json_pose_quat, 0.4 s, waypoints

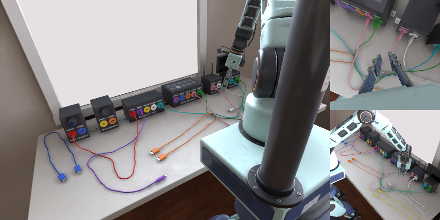R 495 -286 877, 21 15 -97, 61 -79 1, 25. Base. Camera -208 390 1303, 79 -36 -50, -46 -88 -10
{"arm": {"position": [0.495, -0.286, 0.877], "rotation": [0.038, -0.938, -0.320, -0.123], "gripper": 0.025}, "base": [0.000, 0.000, 0.000]}

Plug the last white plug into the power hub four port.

{"arm": {"position": [0.445, -0.271, 0.874], "rotation": [0.069, -0.819, -0.560, -0.107], "gripper": 0.026}, "base": [-0.001, 0.000, 0.000]}
